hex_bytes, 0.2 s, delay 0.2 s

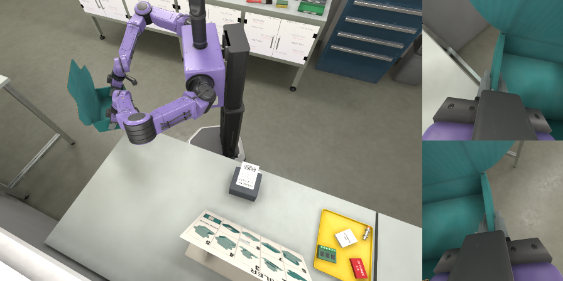R -589 890 858, -56 82 -13, -23 0 97, 13. L -537 892 629, -56 82 -13, -23 0 97, 13. Base. Camera 958, -2 86 51, 100 2 0

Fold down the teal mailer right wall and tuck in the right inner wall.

800800800800800800F58800800800800800800F615328067C1
